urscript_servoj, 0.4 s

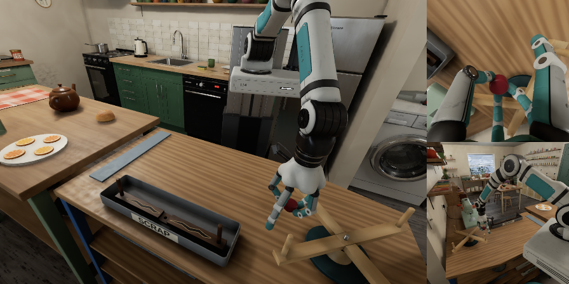R joints -10 50 87 0 43 -58, 652 104 103, 0 0 -100, 37 93 0, 28, tips 0 -22 145, 90 -29 145, 14 19 146, -12 17 145, -89 -29 145. Torso joints 822. Camera 1040 -64 510, -85 -10 -52, -15 99 4
servoj([-0.1725, 0.8726, 1.5217, -0.0018, 0.7470, -1.0152])
rq_move(210)
set_thumb([0.000, -0.022, 0.145])
set_index([0.090, -0.029, 0.145])
set_middle([0.014, 0.019, 0.146])
set_ring([-0.012, 0.017, 0.145])
set_little([-0.089, -0.029, 0.145])
set_torso([0.822])

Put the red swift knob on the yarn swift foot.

servoj([-0.2356, 0.8279, 1.4247, -0.0043, 0.8876, -1.2298])
rq_move(234)
set_thumb([0.000, -0.002, 0.134])
set_middle([0.001, 0.002, 0.134])
set_ring([-0.001, 0.003, 0.136])
